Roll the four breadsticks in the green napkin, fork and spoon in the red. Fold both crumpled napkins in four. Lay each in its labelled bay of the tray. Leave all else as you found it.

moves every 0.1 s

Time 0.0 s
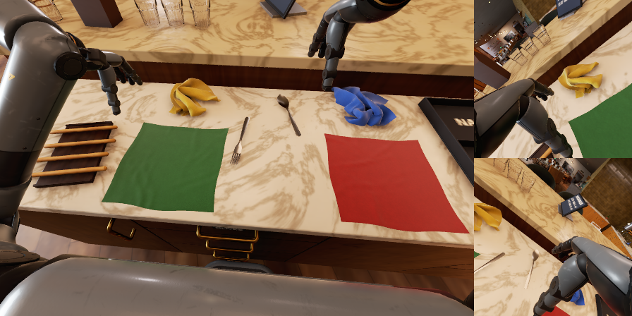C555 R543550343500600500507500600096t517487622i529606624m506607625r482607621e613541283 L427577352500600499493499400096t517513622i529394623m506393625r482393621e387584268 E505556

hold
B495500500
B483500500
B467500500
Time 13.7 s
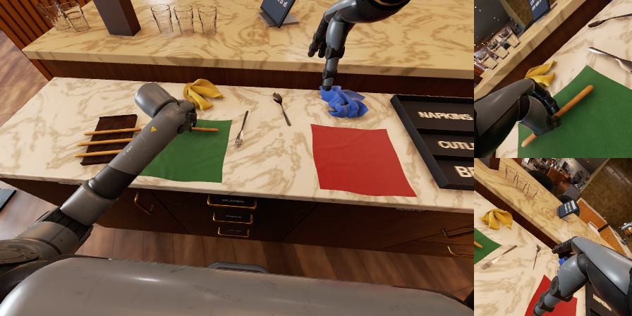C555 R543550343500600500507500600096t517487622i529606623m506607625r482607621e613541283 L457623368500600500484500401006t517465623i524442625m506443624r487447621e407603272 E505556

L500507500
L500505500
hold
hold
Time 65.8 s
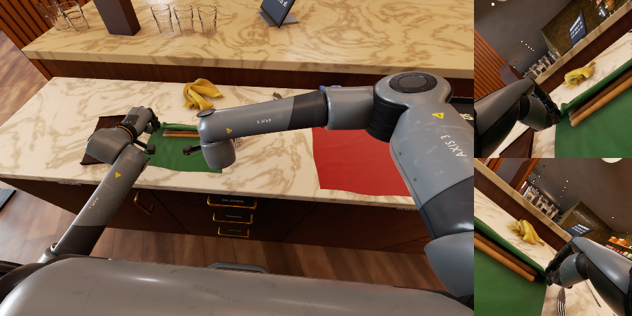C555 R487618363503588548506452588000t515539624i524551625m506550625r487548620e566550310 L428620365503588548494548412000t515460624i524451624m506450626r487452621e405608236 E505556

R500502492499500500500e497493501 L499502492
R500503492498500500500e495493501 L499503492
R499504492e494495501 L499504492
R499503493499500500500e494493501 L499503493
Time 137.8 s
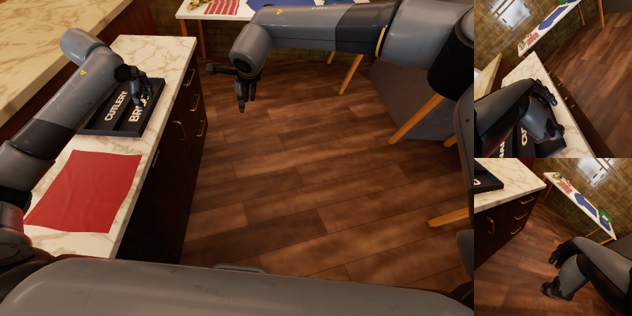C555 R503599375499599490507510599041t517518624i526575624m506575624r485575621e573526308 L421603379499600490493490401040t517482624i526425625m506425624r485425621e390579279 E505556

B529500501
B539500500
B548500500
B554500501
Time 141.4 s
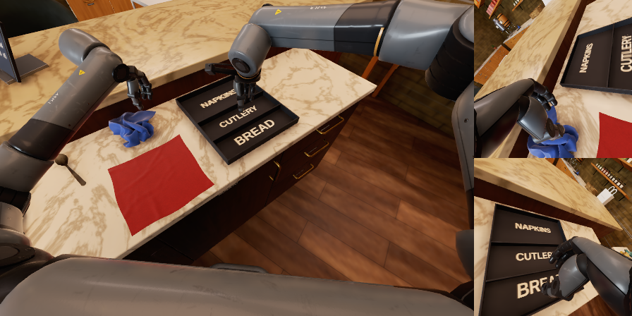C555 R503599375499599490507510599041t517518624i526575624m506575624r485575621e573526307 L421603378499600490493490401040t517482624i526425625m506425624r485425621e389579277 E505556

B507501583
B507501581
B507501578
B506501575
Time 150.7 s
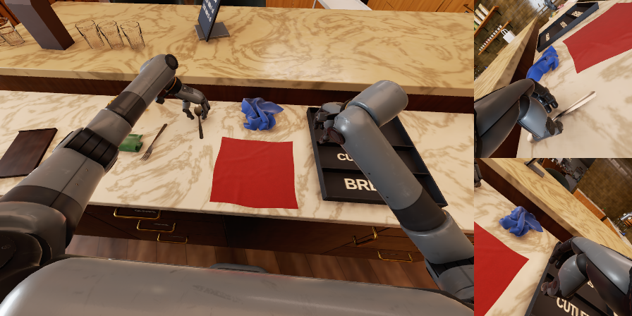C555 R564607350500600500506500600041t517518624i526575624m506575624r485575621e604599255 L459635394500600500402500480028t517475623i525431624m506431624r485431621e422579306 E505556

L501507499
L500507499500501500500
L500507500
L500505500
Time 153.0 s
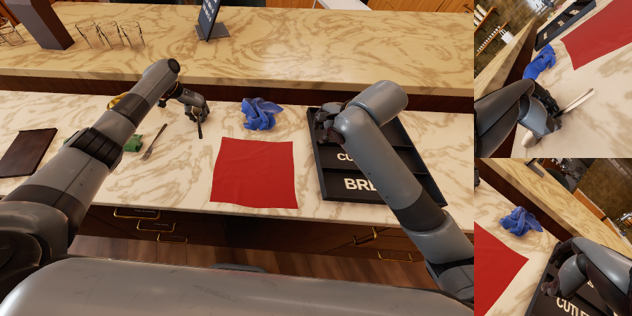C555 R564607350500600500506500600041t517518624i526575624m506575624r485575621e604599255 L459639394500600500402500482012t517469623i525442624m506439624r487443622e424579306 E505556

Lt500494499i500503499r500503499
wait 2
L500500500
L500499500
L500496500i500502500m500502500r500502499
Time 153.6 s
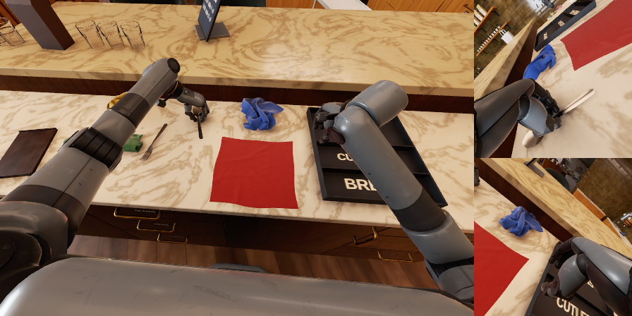C555 R564607350500600500506500600041t517518624i526575624m506575624r485575621e604599255 L459639394500600500402500482008t517467623i524443624m506441624r487445621e424579306 E505556

L500493500m500502500
L500491500t500496499i500502500
L500490500t500496499i500502500m500502500
L500491500t500502502i500500501m500501501r500501501
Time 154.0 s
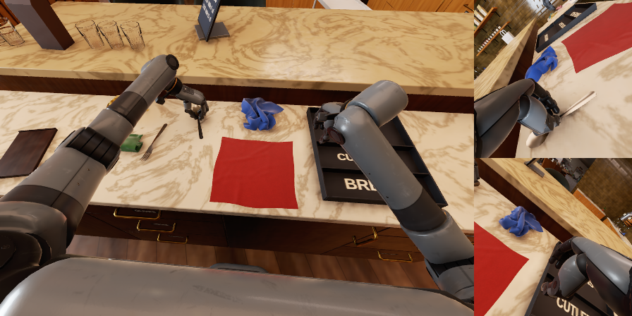C555 R564607350500600500506500600041t517518624i526575624m506575624r485575621e604599255 L459635394500600500402500482001t517462622i524445624m506443624r487446620e423579306 E505556

L500492500t500500502i500502501m500504501r500502501
L500493500t500499501i500503500m500504500
L500495500t500495500i500504500m500505500
Lt500497499i500502499m500501499
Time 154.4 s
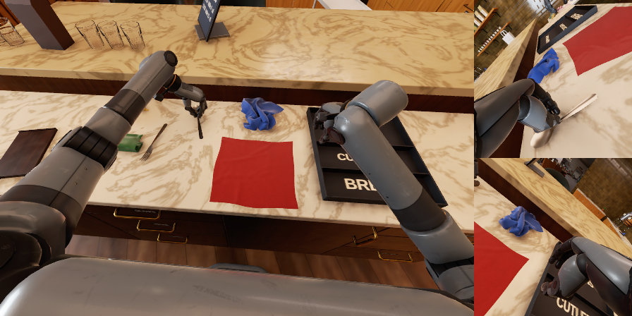C555 R564607350500600500506500600041t517518624i526575624m506575624r485575621e604599255 L459633394500600500402500482000t517462624i524447625m506447625r487448621e422578306 E505556

Lt501493498i500504499m500502499
Lt501489496i499507497m500503498
Lt501490497i500505499
Lt500503501i501491502m500505496r500503497
Lt500523504i503470504m500513478r501513485
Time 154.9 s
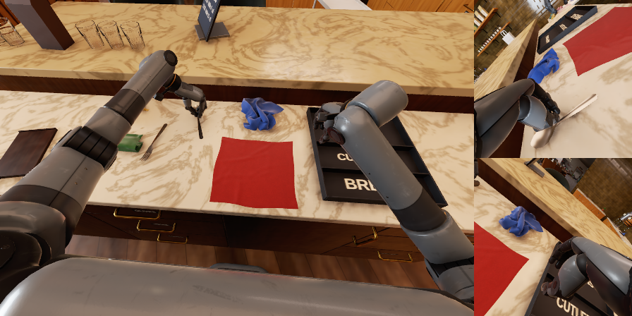C555 R564607350500600500506500600041t517518624i526575624m506575624r485575621e604599255 L459632394500600500402500482000t517460623i524444626m506451622r487451619e422578306 E505556

Lt499538503i504457501m500511461r501517464
Lt497545499i504458497m500502459r500509456
Lt501530497m500495475r499500465
Lt501520495i501487496
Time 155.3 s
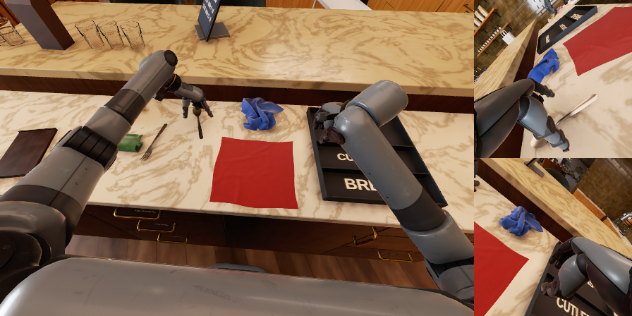C555 R564607350500600500506500600041t517518624i526575624m506575624r485575621e604599255 L459632394500600500402500482061t516505624i529397625m506457577r487463571e422578306 E505556

Lt502510497m500498497r500498495
Li500498499r500498497
Lr500498498
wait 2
Lt500488502i500503500
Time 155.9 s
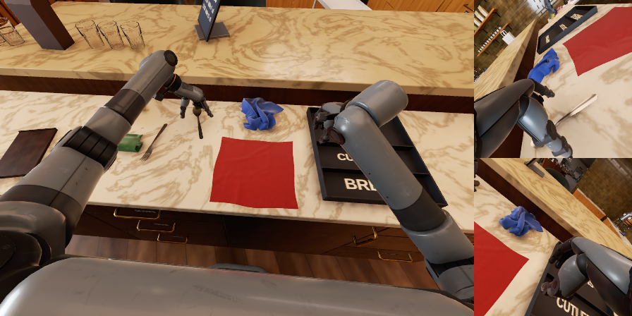C555 R564607350500600500506500600041t517518624i526575624m506575624r485575621e604599255 L459632394500600500402500482069t517513622i529399625m506456575r487460567e422578306 E505556

Lt500484501i499508500
Lt500483496i499509500
Lt500487490i499507499
Lt500487485i499507493
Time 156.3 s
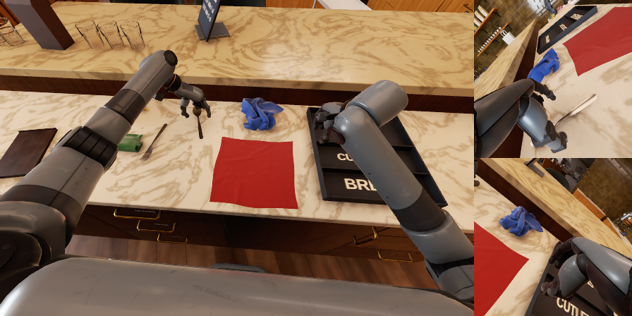C555 R564607350500600500506500600041t517518624i526575624m506575624r485575621e604599255 L459632394500600500402500482044t517493619i528409626m506456575r487460567e422578306 E505556

Lt500489489i499509488
Lt500489494i499511485
Lt500491498i499510489
Lt500494499i499510495
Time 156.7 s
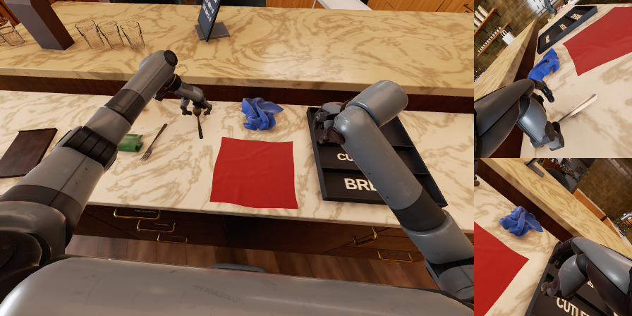C555 R564607350500600500506500600041t517518624i526575624m506575624r485575621e604599255 L459632394500600500402500482025t517481608i527422612m506456575r487460567e422578306 E505556

Lt500499499i500499500r500500499
Lt500496499i500501499m500500498r500499498
Lt500499500i500504499m500501500r500499500
Lt500503500i500505499
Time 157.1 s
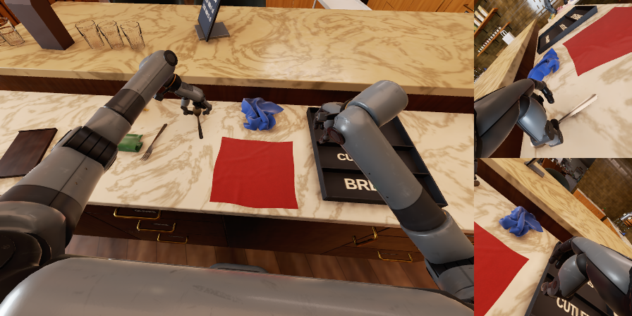C555 R564607350500600500506500600041t517518624i526575624m506575624r485575621e604599255 L459632394500600500402500482017t517475607i526427609m506456574r487459566e422578306 E505556

Lt500501500i499506499m500500498r500500498
Lt500501500i500500501m500499500r500501500
Lt500498500i500502500
L500500500t500500501i500499500m500500502
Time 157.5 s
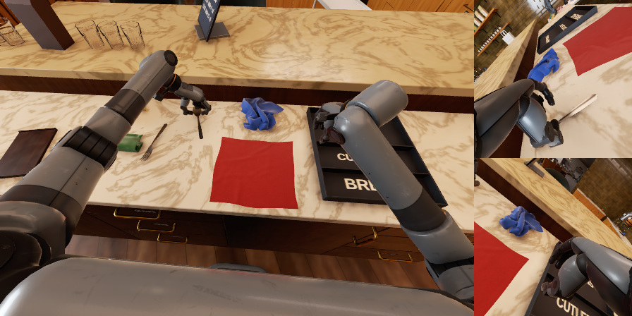C555 R564607350500600500506500600041t517518624i526575624m506575624r485575621e604599255 L459632394500600500402500482016t517477607i526431609m506456574r487460566e422578306 E505556

L500501501
L500501501
L500501501
L499501500t500500499
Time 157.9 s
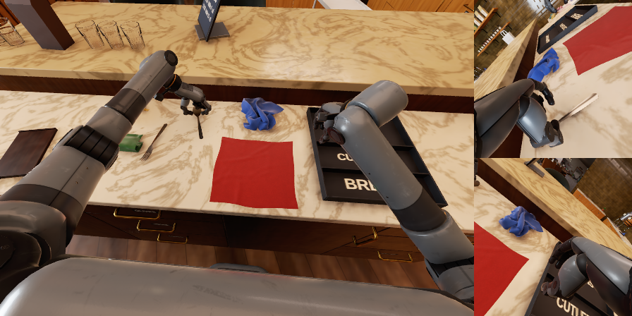C555 R564607350500600500506500600041t517518624i526575624m506575624r485575621e604599255 L459633394500600500402500482017t517477608i526431608m506456575r487460566e422578306 E505556

L499502500
L499502501500499500500
hold
L500501501
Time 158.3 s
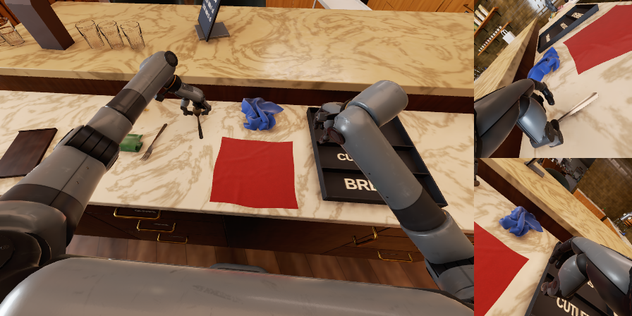C555 R564607350500600500506500600041t517518624i526575624m506575624r485575621e604599255 L459633395500600500402500481017t517477607i526431608m506456575r487460566e423578306 E505556

hold
L500501500
L500502501
hold
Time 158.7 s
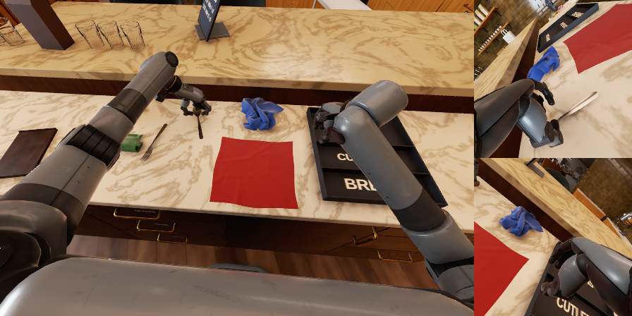C555 R564607350500600500506500600041t517518624i526575624m506575624r485575621e604599255 L459634395500600500402500481017t517477607i526431608m506456575r487460566e423578307 E505556

L500501501
hold
L500502500
hold
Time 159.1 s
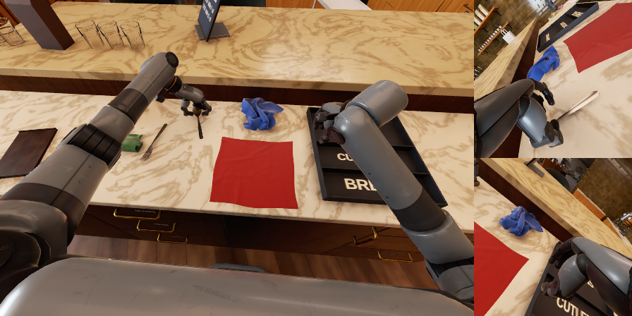C555 R564607350500600500506500600041t517518624i526575624m506575624r485575621e604599255 L459635395500600500402500481017t517477607i526431608m506456575r487460566e424577307 E505556

L499502501
L499501501500499500500
L500501501
L500501501
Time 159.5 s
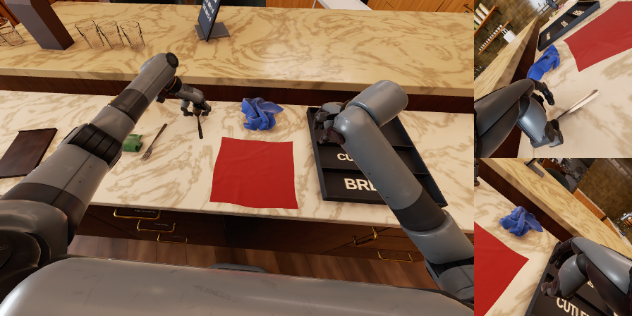C555 R564607350500600500506500600041t517518624i526575624m506575624r485575621e604599255 L458636396500600500402500480017t517477607i526431608m506456575r487460566e424577307 E505556

hold
L500501500
L500501500
hold
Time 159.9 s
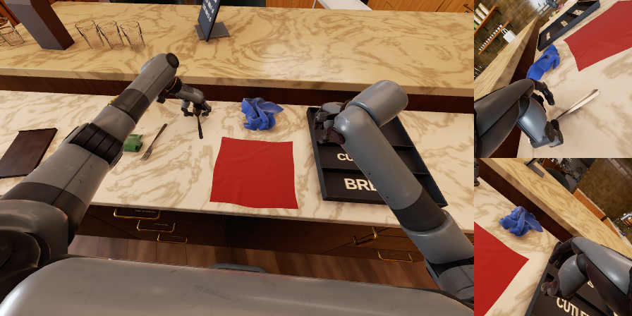C555 R564607350500600500506500600041t517518624i526575624m506575624r485575621e604599255 L459636396500600500402500480017t517477607i526431608m506456575r487460566e425577308 E505556

hold
L500501501
L500503501
L500506501
L499508501
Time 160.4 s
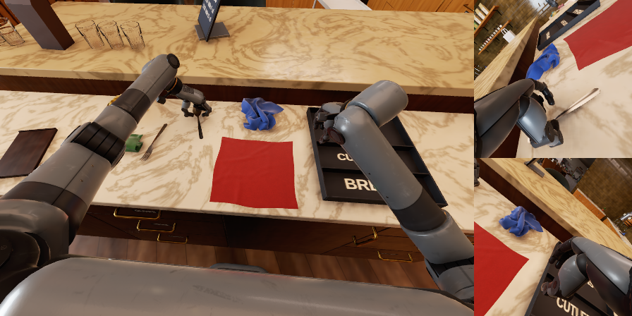C555 R564607350500600500506500600041t517518624i526575624m506575624r485575621e604599255 L458637396500600500402500480017t517477607i526431608m506456575r487460566e426577308 E505556

L499509501
L500509500
L500509501
L499508501
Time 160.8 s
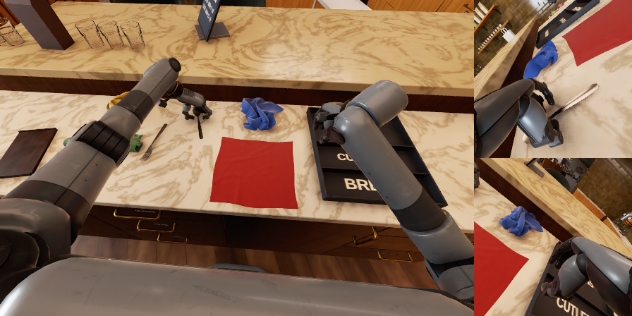C555 R564607350500600500506500600041t517518624i526575624m506575624r485575621e604599255 L458641397500600500402500480017t517477607i526431608m506456575r487460566e429577309 E505556

L500506501
L500504501
L500502500
hold
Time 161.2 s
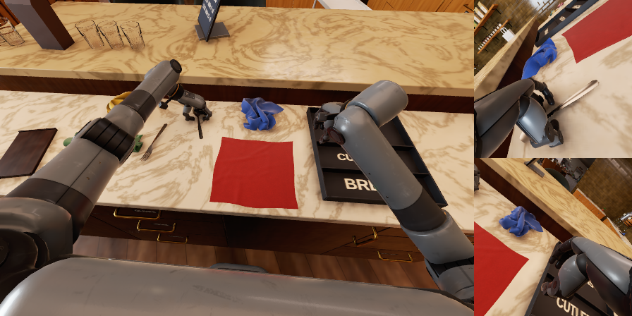C555 R564607350500600500506500600041t517518624i526575624m506575624r485575621e604599255 L458643397500600500402500480017t517477607i526431608m506456575r487460566e431576310 E505556

hold
hold
L500501500
hold
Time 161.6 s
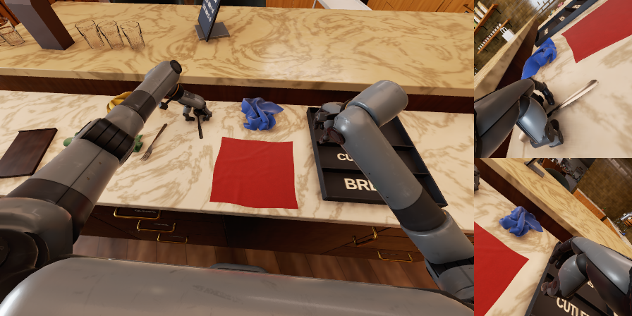C555 R564607350500600500506500600041t517518624i526575624m506575624r485575621e604599255 L458644397500600500402500480017t517477607i526431608m506456575r487460566e431576310 E505556

L500501500
L500502500
Li500500501
hold
Lt500499501
Li500500501
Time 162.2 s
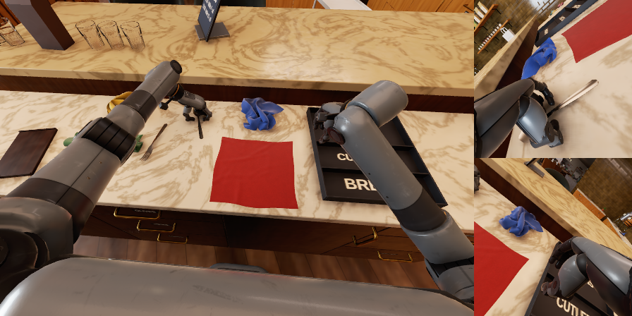C555 R564607350500600500506500600041t517518624i526575624m506575624r485575621e604599255 L458644397500600500402500480017t517477607i526431608m506456575r487460566e431576310 E505556

Lt500500501i500502501
Li500505500
hold
Li500505500
Lt500498499i500501499m500500499
Lt500495498i500503498m500500497r500499498
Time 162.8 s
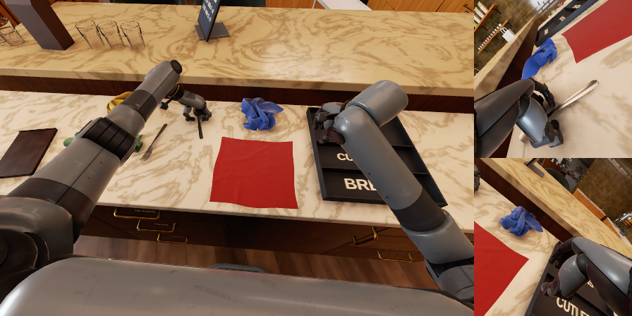C555 R564607350500600500506500600041t517518624i526575624m506575624r485575621e604599255 L458644397500600500402500480015t517477608i526435609m506456575r487460566e431576310 E505556

Lr500500497
Lt500496499m500500497
Lm500500497r500500497
hold
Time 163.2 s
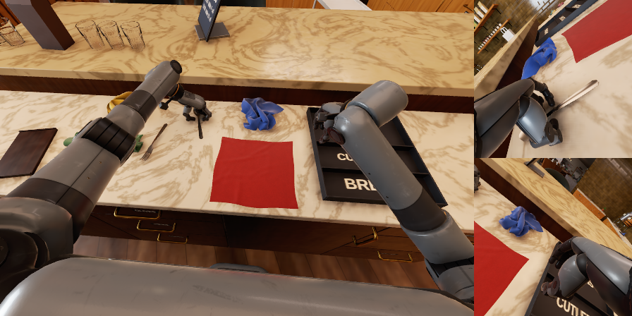C555 R564607350500600500506500600041t517518624i526575624m506575624r485575621e604599255 L458644397500600500402500480013t517475607i526433609m506456571r487460563e431576310 E505556

Lt501498500m500500497r500500497
hold
L500498500m500500497r500500497
L500495500
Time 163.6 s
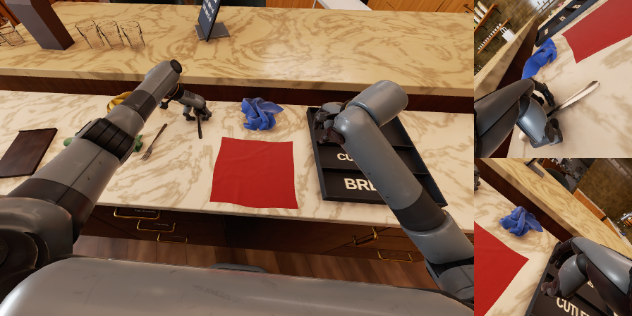C555 R564607350500600500506500600041t517518624i526575624m506575624r485575621e604599255 L458643397500600500402500480012t518474607i526435608m506456567r487460559e431576310 E505556

L499492500t500497500i500505499m500500497r500499498
L499490499t500497500r500499499
L500490499t500497499i500502500r500498499
L501490500t500497500i500502501m500500509r500501509
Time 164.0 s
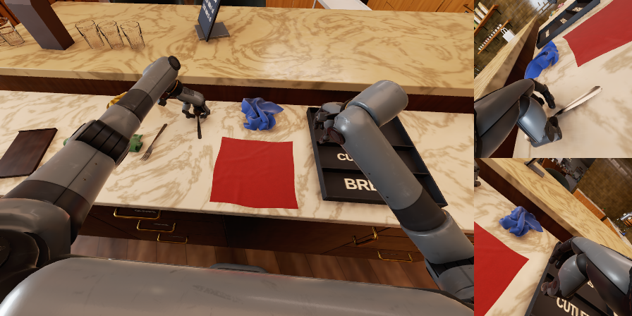C555 R564607350500600500506500600041t517518624i526575624m506575624r485575621e604599255 L458639397500600500402500480006t518470607i525439608m506456565r487458558e428576309 E505556

L500490500t500497500i500503501m500500510
L500492500t499497501i499503501r500501507
Lt499497501i499504501
Lt500497500i500505500
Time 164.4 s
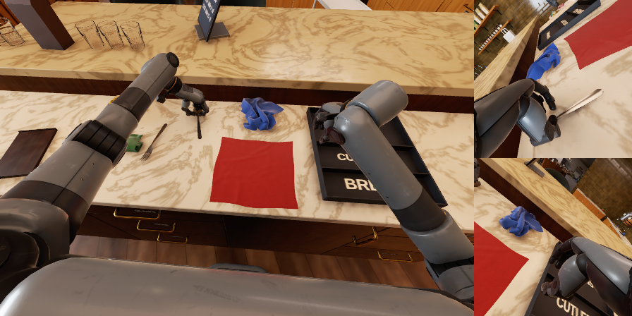C555 R564607350500600500506500600041t517518624i526575624m506575624r485575621e604599255 L458637397500600500402500480002t517467608i525442609m506456575r487460567e427576309 E505556

Lt500496500i499505500
Lt500496500i499505500
Lt500496500i500504500
Lt500502500i501493500
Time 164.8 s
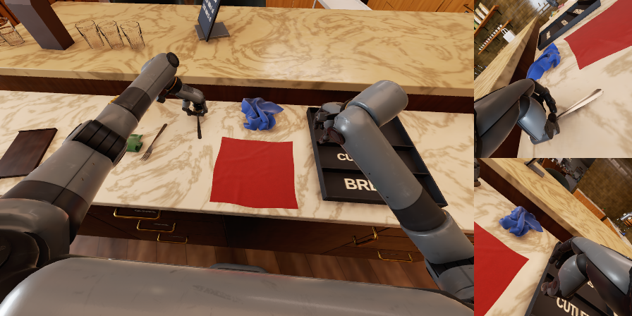C555 R564607350500600500506500600041t517518624i526575624m506575624r485575621e604599255 L458637397500600500402500480000t517463608i524449609m506456575r487460567e427576309 E505556

Lt500509500i501486500
L500500500500501500500t500515500i502482500
Lt500513501i501486500
L500500500500502500500t500509501
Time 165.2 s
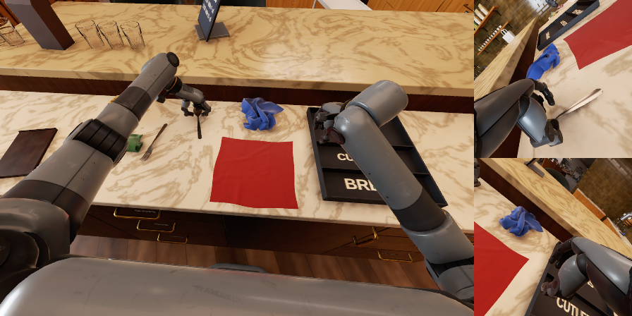C555 R564607350500600500506500600041t517518624i526575624m506575624r485575621e604599255 L458637397500600500402500481016t517476608i526431609m506456575r487460567e427576309 E505556

L500501500t500504500
L500502500500501500500
L499503500500501500500
L499503500500501500500
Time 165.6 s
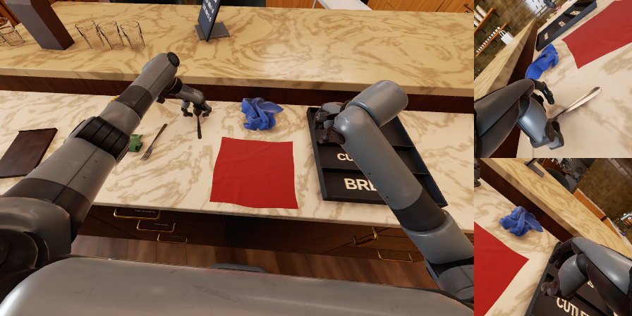C555 R564607350500600500506500600041t517518624i526575624m506575624r485575621e604599255 L458638397500600500401500483021t517479608i526428609m506456575r487460567e429575310 E505556

L500503500500501500500
L500503500
L500504500
L500505500
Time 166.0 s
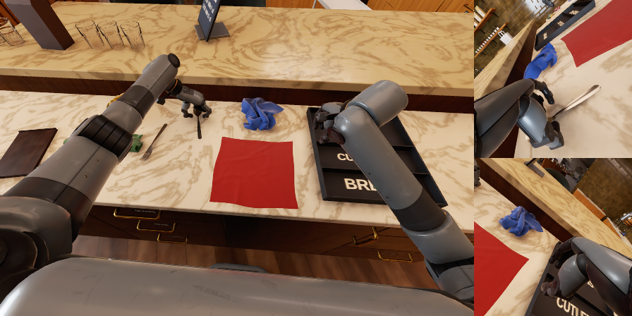C555 R564607350500600500506500600041t517518624i526575624m506575624r485575621e604599255 L458639397500600500401500484021t517479608i526428609m506456575r487460567e430574310 E505556

L500506500
L500507500
L500507500
L500507500
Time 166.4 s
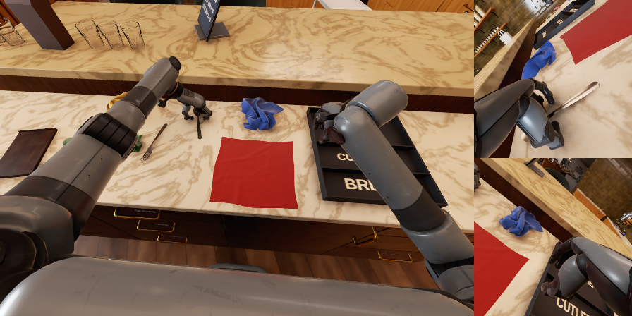C555 R564607350500600500506500600041t517518624i526575624m506575624r485575621e604599255 L458642397500600500401500484021t517479608i526428609m506456575r487460567e433574311 E505556

L501505499
L500504500
L499502500
hold
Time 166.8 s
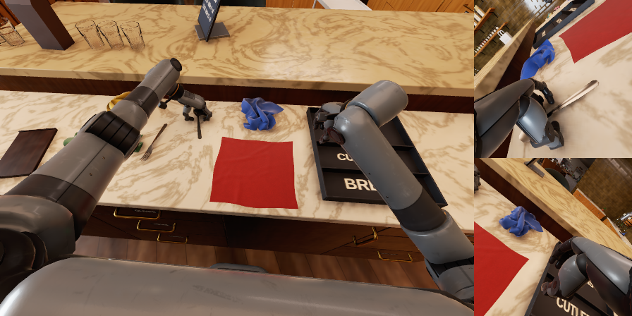C555 R564607350500600500506500600041t517518624i526575624m506575624r485575621e604599255 L458644397500600500401500484021t517479608i526428609m506456575r487460567e434573312 E505556

hold
Lt500499500
Lt500495500i500505500
hold
hold
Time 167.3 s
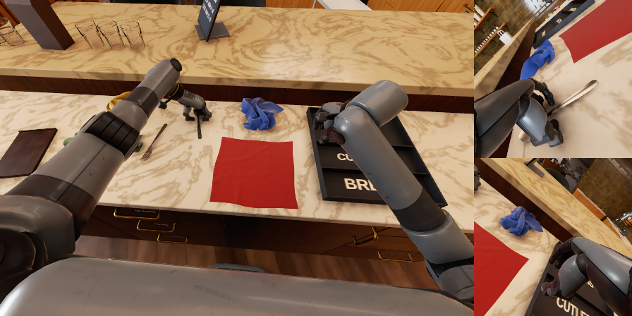C555 R564607350500600500506500600041t517518624i526575624m506575624r485575621e604599255 L458644397500600500401500484015t517476608i526432609m506456575r487460567e434573312 E505556

Li500505500
Lt500503500i500505500
Lt500502500i500501500
Lt501498499i500502499m500500498r500500498
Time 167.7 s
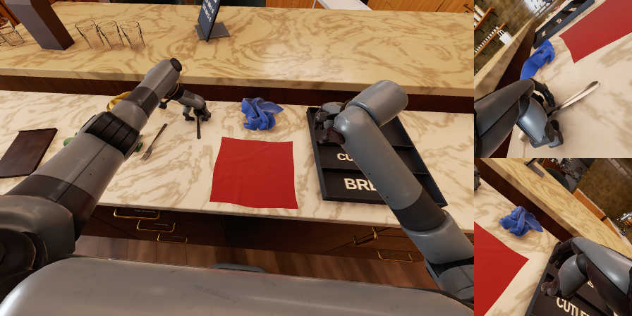C555 R564607350500600500506500600041t517518624i526575624m506575624r485575621e604599255 L458644397500600500401500484015t517477608i526435609m506456575r487460566e434573312 E505556

Lm500500497r500500497
Lt501496499i500503499
Lt500497499i500504498m500500497r500500497
Li500505498m500500497r500500497
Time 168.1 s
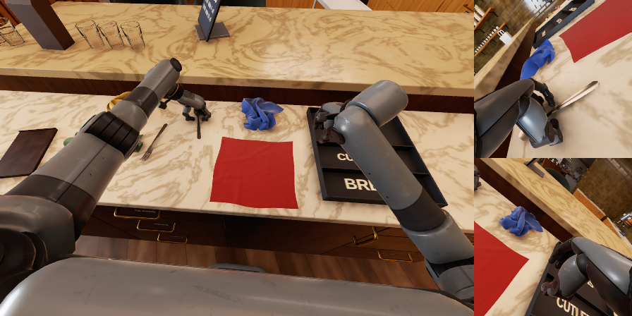C555 R564607350500600500506500600041t517518624i526575624m506575624r485575621e604599255 L458644397500600500401500484013t518475607i526434609m506456571r487460563e434573312 E505556

Lm500500497
Lm500500497r500499498
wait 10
Lt500499500
Lm500500501r500500501
